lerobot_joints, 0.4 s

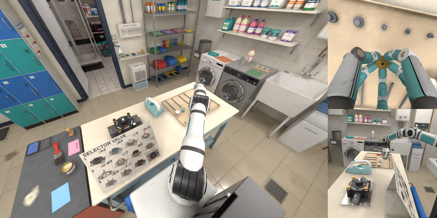R joints 50 72 43 0 66 -96, 527 -564 61, -1 0 -100, 69 72 0, 22, tips 0 -19 146, 18 -6 145, 11 16 145, -10 15 146, -17 -6 146. Torso joints 767. Base. Head -33 44. Camera 11 137 857, 59 -39 -70, -55 -83 0
{"j1.pos": 50.2, "j2.pos": 71.8, "j3.pos": 42.7, "j4.pos": -0.4, "j5.pos": 65.8, "j6.pos": -96.2, "grip.pos": 14, "thumb_x.pos": 0.0, "thumb_y.pos": -19.3, "thumb_z.pos": 145.6, "index_x.pos": 18.1, "index_y.pos": -5.7, "index_z.pos": 145.5, "middle_x.pos": 10.9, "middle_y.pos": 15.8, "middle_z.pos": 144.8, "ring_x.pos": -10.5, "ring_y.pos": 15.1, "ring_z.pos": 145.5, "little_x.pos": -16.7, "little_y.pos": -5.6, "little_z.pos": 145.7, "t1.pos": 766.5, "forward.pos": 0.0, "left.pos": 0.0, "turn_left.pos": 0.0, "pan.pos": -33.5, "tilt.pos": 44.5}

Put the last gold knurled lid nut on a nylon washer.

{"j1.pos": 46.6, "j2.pos": 58.6, "j3.pos": 58.6, "j4.pos": -0.5, "j5.pos": 63.3, "j6.pos": -105.4, "grip.pos": 4, "thumb_x.pos": 0.0, "thumb_y.pos": -5.2, "thumb_z.pos": 137.9, "index_x.pos": -1.5, "index_y.pos": -0.3, "index_z.pos": 133.4, "middle_x.pos": 0.9, "middle_y.pos": 0.3, "middle_z.pos": 134.8, "ring_x.pos": 1.1, "ring_y.pos": -2.4, "ring_z.pos": 133.5, "little_x.pos": 2.9, "little_y.pos": 1.9, "little_z.pos": 133.7, "t1.pos": 766.5, "forward.pos": -0.1, "left.pos": -0.2, "turn_left.pos": 0.0, "pan.pos": -33.5, "tilt.pos": 44.5}
